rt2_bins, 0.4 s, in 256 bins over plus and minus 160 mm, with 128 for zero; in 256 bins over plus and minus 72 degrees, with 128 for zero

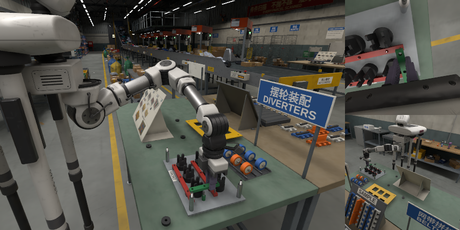R 626 -237 74, 0 0 -100, 1 -100 0, 15. Base. Camera 350 -702 534, 27 89 -36, 96 -29 -1

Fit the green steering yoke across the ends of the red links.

0 127 128 119 128 128 128 255 128 128 128
